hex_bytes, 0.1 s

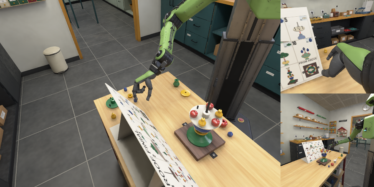R -34 543 563, -8 80 -60, -99 -1 12, 25, tips 15 19 124, 15 75 125, 6 43 74, -10 40 66. Camera 1403, -5 67 74, 100 8 0

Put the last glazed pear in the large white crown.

7C79198437C084A845BCD800800800800800800800800800800800800
